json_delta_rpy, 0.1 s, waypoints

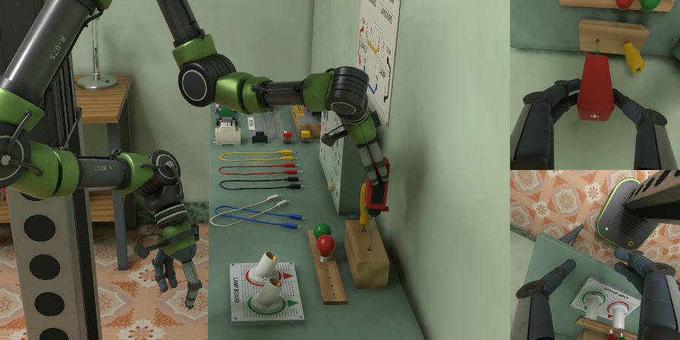R 161 -244 115, 0 0 -100, -57 82 0, 56, tips 0 -37 145, 12 36 146, -12 36 147. L 582 -34 265, 39 -2 -92, 5 100 1, 36, tips 0 27 145, 12 -26 146, -12 -26 146. Base. Camera 227 -1395 906, 6 91 -42, 100 -6 1

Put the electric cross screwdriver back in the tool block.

{"right": {"position": {"x": -0.1, "y": 0.0, "z": -0.1}, "rotation": {"roll": -0.2, "pitch": 0.1, "yaw": 0.2}, "grip": 0.45, "thumb": {"thumb_x": 0.0, "thumb_y": -0.4, "thumb_z": -0.1}, "index": {"index_x": 0.0, "index_y": 0.0, "index_z": -0.3}, "middle": {"middle_x": 0.0, "middle_y": 0.3, "middle_z": 0.2}}, "left": {"position": {"x": 0.1, "y": 0.2, "z": -34.3}, "rotation": {"roll": -1.0, "pitch": -0.2, "yaw": -0.1}, "grip": 0.17, "thumb": {"thumb_x": 0.0, "thumb_y": -28.9, "thumb_z": -10.6}, "index": {"index_x": 0.0, "index_y": 25.9, "index_z": -9.8}, "middle": {"middle_x": 0.0, "middle_y": 25.1, "middle_z": -8.6}}, "base": {"forward": -0.3, "left": 0.2, "turn_left": 0.0}}
